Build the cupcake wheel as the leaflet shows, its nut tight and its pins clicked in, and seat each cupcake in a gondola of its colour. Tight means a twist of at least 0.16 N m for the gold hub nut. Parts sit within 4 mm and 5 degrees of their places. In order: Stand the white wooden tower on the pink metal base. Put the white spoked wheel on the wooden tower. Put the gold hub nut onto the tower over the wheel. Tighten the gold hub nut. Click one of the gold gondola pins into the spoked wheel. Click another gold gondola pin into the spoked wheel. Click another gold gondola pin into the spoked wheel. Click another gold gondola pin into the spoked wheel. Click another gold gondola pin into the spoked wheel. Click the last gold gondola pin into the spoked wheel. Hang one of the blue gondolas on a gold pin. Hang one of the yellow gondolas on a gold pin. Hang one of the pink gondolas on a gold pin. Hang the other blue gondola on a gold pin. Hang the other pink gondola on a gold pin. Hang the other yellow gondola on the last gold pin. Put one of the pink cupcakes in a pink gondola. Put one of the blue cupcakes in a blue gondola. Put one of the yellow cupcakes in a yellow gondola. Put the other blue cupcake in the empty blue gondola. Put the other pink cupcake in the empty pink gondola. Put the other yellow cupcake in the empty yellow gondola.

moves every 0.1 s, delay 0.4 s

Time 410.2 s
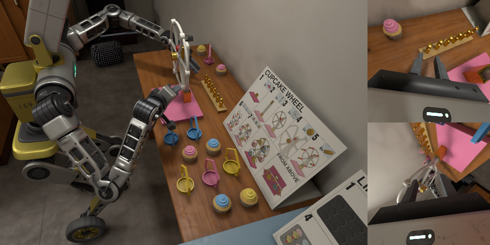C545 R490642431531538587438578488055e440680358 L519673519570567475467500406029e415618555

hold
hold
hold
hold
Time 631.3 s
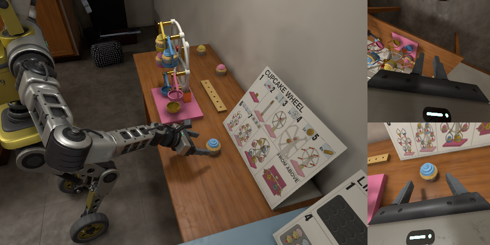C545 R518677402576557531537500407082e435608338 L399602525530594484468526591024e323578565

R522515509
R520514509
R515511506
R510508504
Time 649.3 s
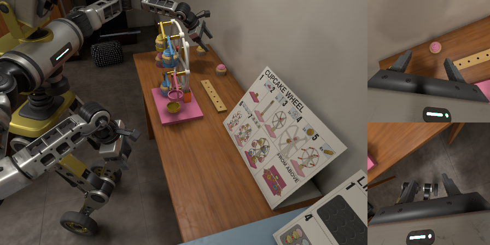C545 R455660372521597514499514401063e390617317 L534652544564576510482528406083e431601561

L506525495490488494500
L507523497492489494500
L507521498494492495500
L507518498495494497500
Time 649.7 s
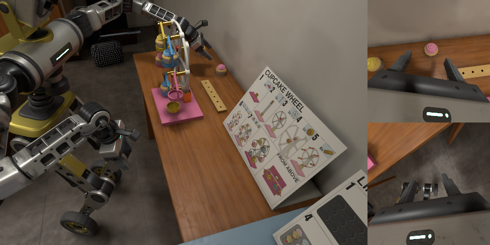C545 R455660372521597514499514401063e390617317 L536664542570570511503512401083e433603560

L507512499497496498500
L505506500
L502503500
L501501501499500500500
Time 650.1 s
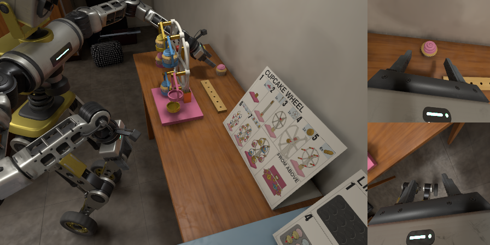C545 R455660372521597514499514401063e390617317 L540673540574566514517502401083e438607557

hold
hold
L500500500
hold
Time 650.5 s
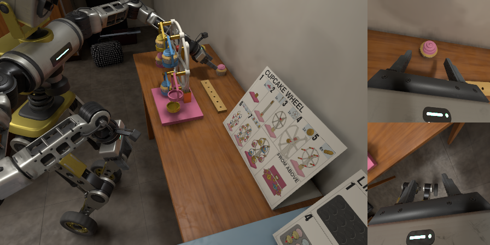C545 R455660372521597514499514401063e390617317 L541675540574566513518500402083e439608556

hold
L506505500
L512511501501499500500
L517517502
L520518503
L518516503
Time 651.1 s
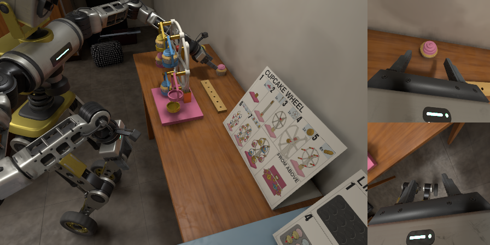C545 R455660372521597514499514401063e390617317 L542676541574566513518500402083e440608555

L514513503
L510509502
L506505501
L503502500
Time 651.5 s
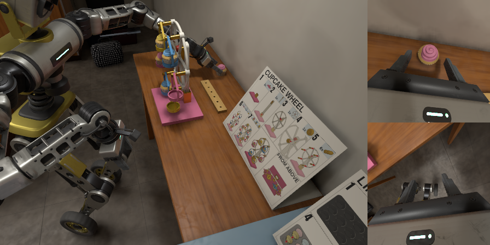C545 R455660372521597514499514401063e390617317 L551684542574566515519500402083e448612548

hold
L500500500
L500500500500500500473
hold
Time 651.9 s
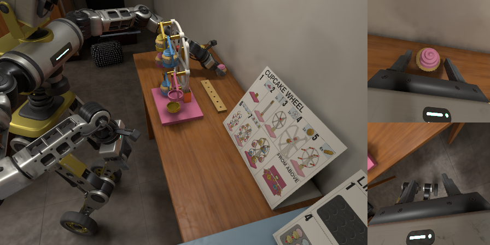C545 R455660372521597514499514401063e390617317 L553686542574566515519500402083e450614544

hold
hold
hold
L500500500500500500496
hold
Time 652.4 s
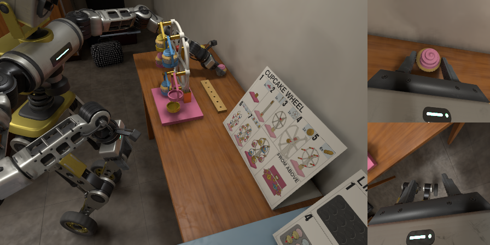C545 R455660372521597514499514401063e390617317 L553686542574566515519501402058e450615544

hold
L500491500e499492502
L500483500e498486504
L499479500e496486506
L499478500e493490508
L496474499498500500500e491489511
L492471498496500500500e487485514
L488463496494500500500
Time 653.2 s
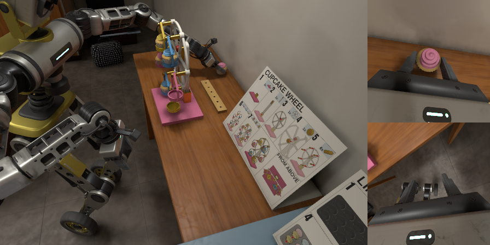C545 R455660372521597514499514401063e390617317 L553680542574566515519501402058e450610546

L484457495493499500500
L481452494492499500500
L481451493491500500500
L481450493491500500500
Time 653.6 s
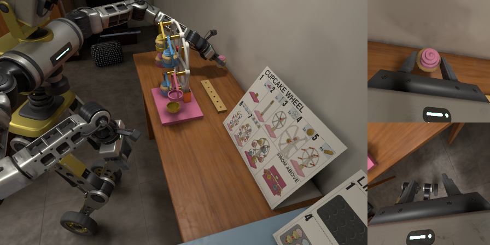C545 R455660372521597514499514401063e390617317 L550667541574567511519495402058e444604552

L480450493491500500500
L480450493491499500500
L480450491491499500500
L480451487491500501500
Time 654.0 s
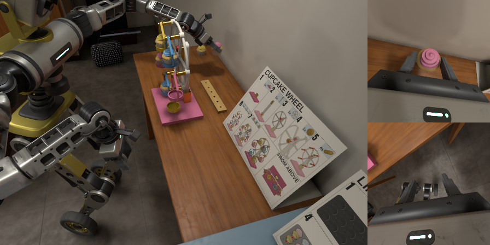C545 R455660372521597514499514401063e390617317 L542648539574567504520484403058e433600560

L479453484492500501500
L479455479493499501500
L479457474494499501500
L480461468495499501500e505487496
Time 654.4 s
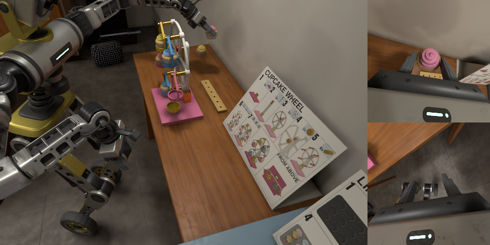C545 R455660372521597514499514401063e390617317 L533626535574567496521471407058e425599564

L480464464496499501500e508484494
L481467461497499502500e513483491
L482471458498499502500e515481489
L482475455499500502500e516478486
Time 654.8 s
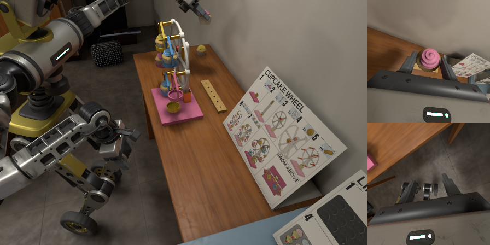C545 R455660372521597514499514401063e390617317 L523605523573567489523461411058e425595563

L482479454499500502500
L484482453500499502500
L486485455501499502500
L492491472
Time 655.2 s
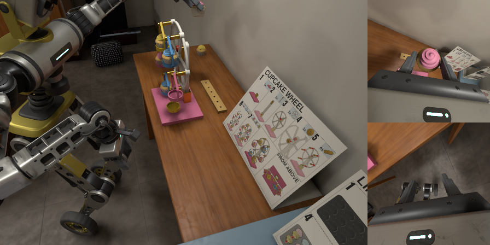C545 R455660372521597514499514401063e390617317 L514591505571569488525459412058e432587558

L498497491
hold
hold
hold
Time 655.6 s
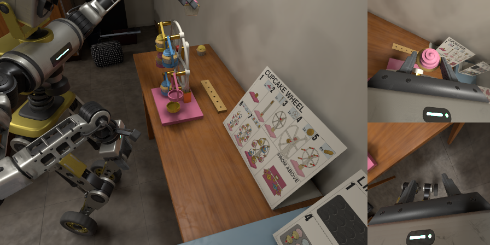C545 R455660372521597514499514401063e390617317 L508585487570571490527461412058e439578550

hold
L494496479501500502500
L487492456e515475472
L484491446503500502500e516471465
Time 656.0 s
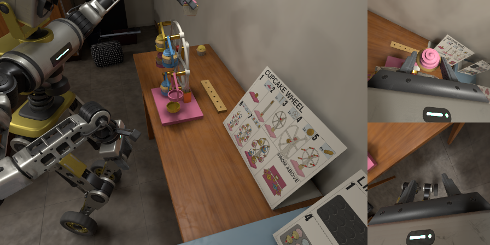C545 R455660372521597514500514401063e390617317 L508585487570571489527460412058e439578550

L483494449503500502500e515474462
L483498451503500502500e513477461
L481503451504500501500
L479510452505501501500
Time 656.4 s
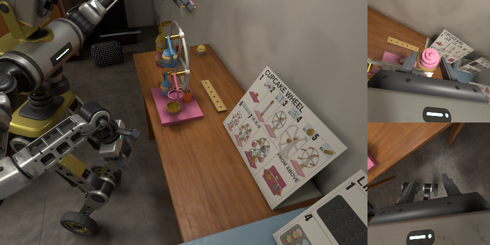C545 R455660372521597514499514401063e390617317 L504582472568573491528463411058e444569540

L478517456505501501500
L477526464507501500500
L476535471508502499500
L477542481508502498500e505499475
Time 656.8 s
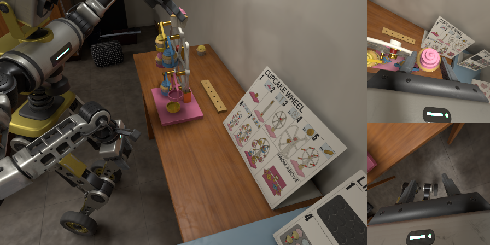C545 R455660372521597514499514401063e390617317 L495584450566575496529470409058e450560522

L479546491508502498500
L481548497507502498500
L483549501507502498500
L485550503508503497500
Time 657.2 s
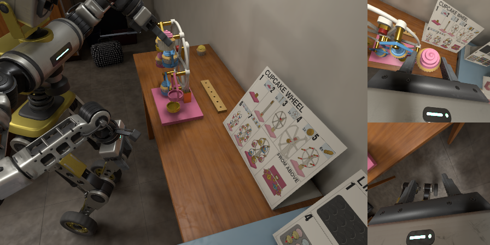C545 R455660372521597514499514401063e390617317 L484601436568573504526481405058e453558507

L487549504508503497500
L491544504507502498500e508512477
L495539505506501498500e507512480
L501531505504501499500e506512487
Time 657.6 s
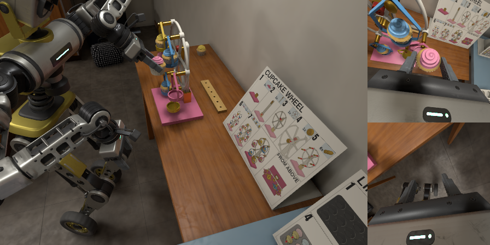C545 R455660372521597514499514401063e390617317 L477623437571569510522492403058e457563499

L506522505503501499500
L508512504
L506506502
L504502501
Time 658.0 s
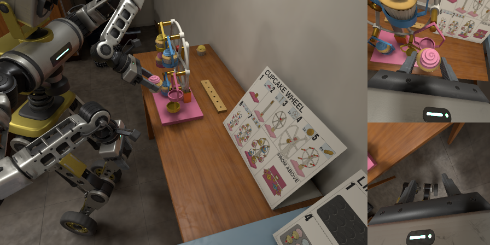C545 R455660372521597514499514401063e390617317 L475638439573567514520498402058e460568490

hold
hold
hold
hold
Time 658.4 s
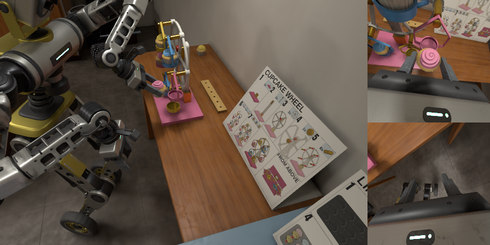C545 R455660372521597514499514401063e390617317 L478642440574566514519500402058e461570490

L507499501
L515499502
L520499504500500499500
L523499505
L524500505
L522501505
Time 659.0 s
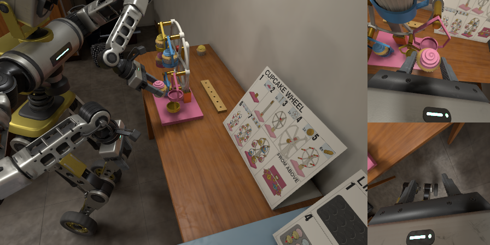C545 R455660372521597514499514401063e390617317 L480642440574566514519500402058e462571492

L515504504
L508506502
L504507501
L501508500
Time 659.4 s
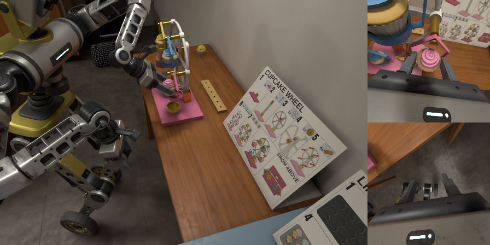C545 R455660372521597514499514401063e390617317 L490642442574565515519500402058e462572497

L500507500
L499505499
L499503500
L500501500
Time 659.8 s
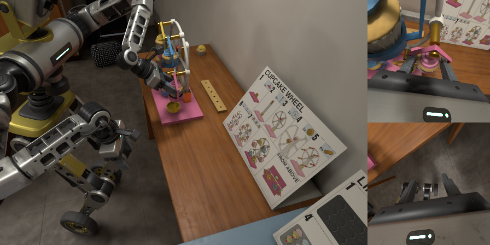C545 R455660372521597514499514401063e390617317 L494645443574565514519500402058e463574498

hold
hold
hold
L500500500500500500515
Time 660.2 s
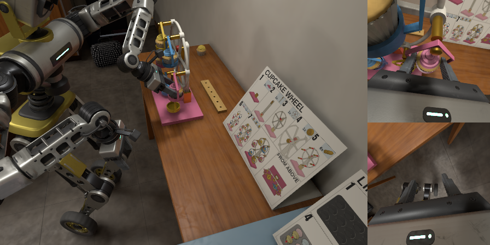C545 R455660372521597514499514401063e390617317 L494646443574565514519500402058e464575497

L500500500500500500506
L499499500
L496498499e498495497
L491495499
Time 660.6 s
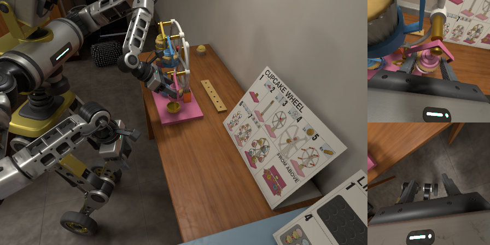C545 R455660372521597514499514401063e390617317 L494646443574565514519499402071e464575497

L484492497
L479489496
L479489496
L480489497500500500518
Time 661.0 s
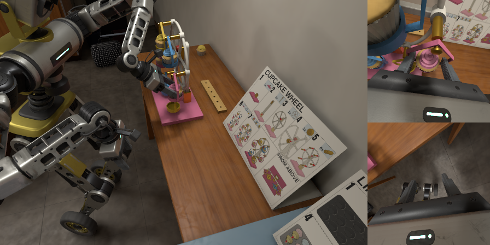C545 R455660372521597514499514401063e390617317 L491645443574565514519499402064e463573496

L483485500499501502500
L486479505498502505500
L488470511496502509500
L490462515494503512500e485486549
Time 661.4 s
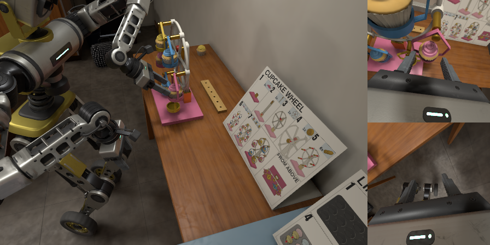C545 R455660372521597514499514401063e390617317 L482640441574566514519499402082e462570494

L491457518492504515500e481490556
L491455520492504516500
L492455520492504516500
L492456520492504516500
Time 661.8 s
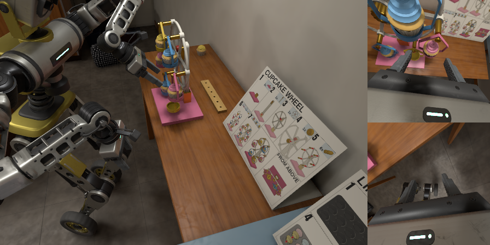C545 R455660372521597514500514401063e390617317 L476625446564577505515494401082e457565508

L493456520492504516500
L494456521492504516500
L496457523491504516500
L497459525490503515500
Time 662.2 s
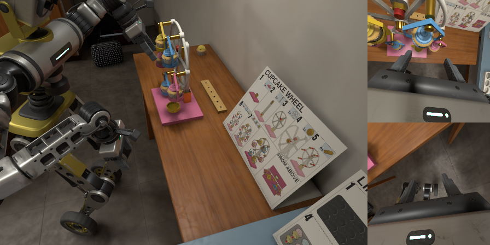C545 R455660372521597514500514401063e390617317 L473605455543590491511485402082e449565530

L500463528490502514500
L504466532489502514500
L510473537487501512500e490510516
L515481541486500510500
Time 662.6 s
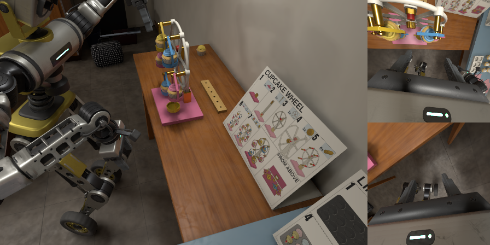C545 R455660372521597514499514401063e390617317 L471588464523595477510475404082e444568540

L519491543487499507500
L524502543487497505500
L527510541488495502500
L528516539489494499500
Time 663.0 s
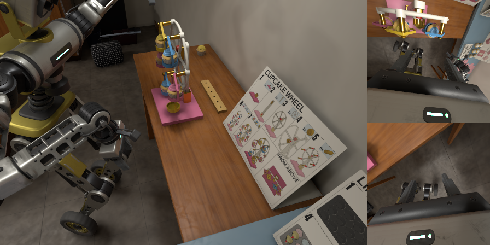C545 R455660372521597514499514401063e390617317 L475576481505591458515458410082e439573547

L529521537490494498500
L527523533491494498500
L516515520495496498500
L505505506
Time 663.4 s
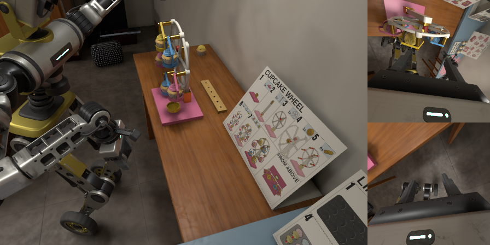C545 R455660372521597514500514401063e390617317 L486579499504581442522443421082e436583555

hold
hold
L511512515498497498500
L523525531495495496500
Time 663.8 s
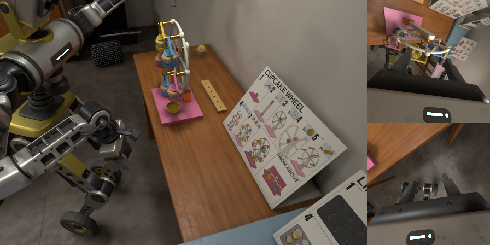C545 R455660372521597514499514401063e390617317 L493586508510576435524435428082e433588558

L526531538495495496500
L523531537497495495500
L521532536499494494500
L519534538501495494500
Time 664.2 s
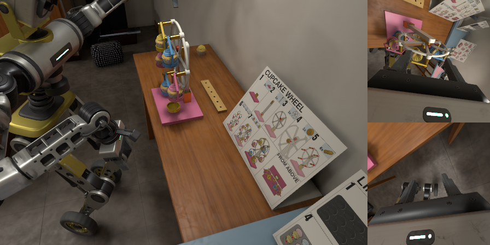C545 R455660372521597514500514401063e390617317 L498591515514573433525432431082e431591560

L517535538503495494500
L515536538506495493500
L512538539508496493500
L510538539510496492500
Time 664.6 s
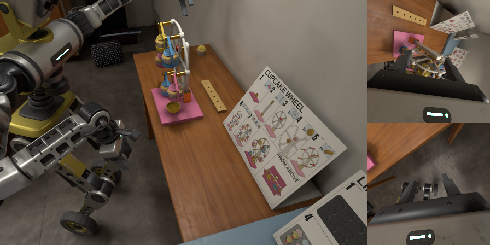C545 R455660372521597514500514401063e390617317 L508605532525570433524429434082e428597562

L508539539513496492500
L505539538515497492500
L503537535516497492500
L501535533517497492500
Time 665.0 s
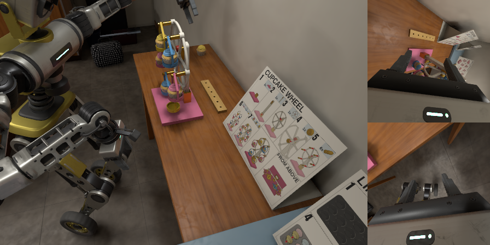C545 R455660372521597514499514401063e390617317 L514622549537574443521434428082e425600564

L499533532517498493500
L499532531517498493500
L500533531517498493500
L500533531517498493500
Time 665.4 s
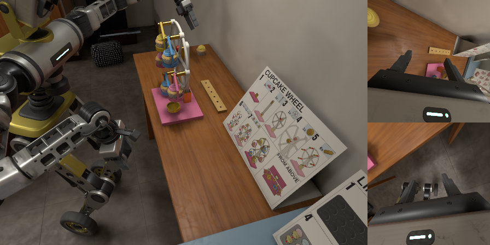C545 R455660372521597514499514401063e390617317 L515641567549580467517453413082e419603566

L500533531517497493500
L501533531516497493500
L502531528515498493500
L503528525513499494500
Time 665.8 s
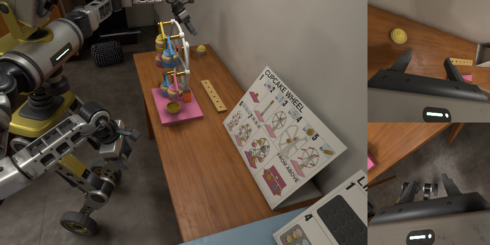C545 R455660372521597514499514401063e390617317 L515654579557581486515473405082e413604568

L504524519510499496500
L505520514507499497500
L505513509504499498500
L504507504
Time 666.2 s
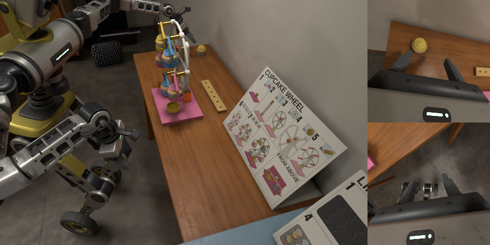C545 R455660372521597514499514401063e390617317 L516669592566575507516495401082e413605568

L502503502
hold
hold
L500500500
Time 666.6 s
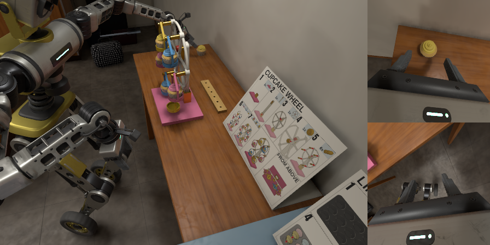C545 R455660372521597514499514401063e390617317 L518674596568573512517500402082e417607567

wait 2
L506506500
L511512500
L516518501501500500500
L518520503501499500500
L517518503
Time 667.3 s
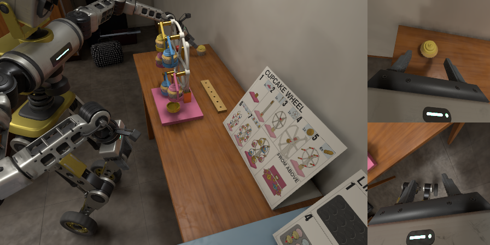C545 R455660372521597514500514401063e390617317 L519675596568573512517500402082e419607566

L514515503
L509510502
L505506501
L503502501
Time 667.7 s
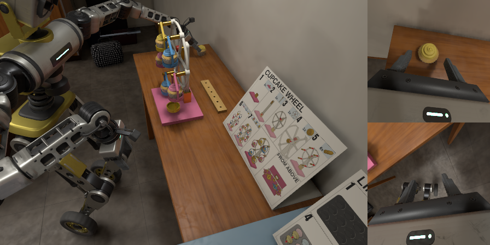C545 R455660372521597514499514401063e390617317 L525682596567573512518500402082e430613561

L501501500
hold
L500500501500500500473
L500500500
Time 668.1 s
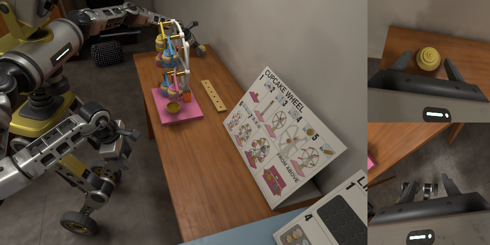C545 R455660372521597514499514401063e390617317 L529686597567573513518500402082e434617558

hold
hold
hold
L500500500500500500497
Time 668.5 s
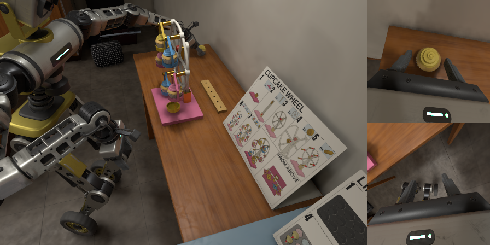C545 R455660372521597514499514401063e390617317 L529686597567573513518500402059e434617558

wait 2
L500491500
L500483500
L500479501
L500479499
L500478494498501501500
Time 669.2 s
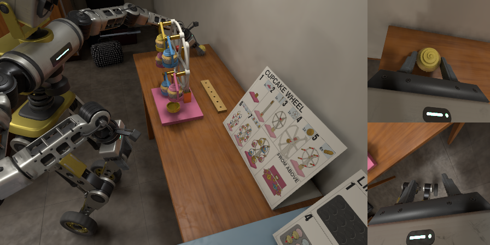C545 R455660372521597514499514401063e390617317 L529684597567573513518500402057e434616558

L500476489495502502500
L501470481492503503500
L501462475490504504500
L501457471488505505500
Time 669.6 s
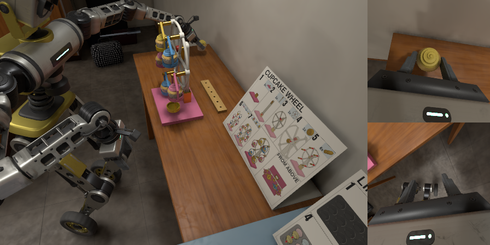C545 R455660372521597514499514401063e390617317 L529676596567573512517499402057e430611561

L501456468487505506500
L502456467487505506500
L502456466487506506500
L500456465487506507500
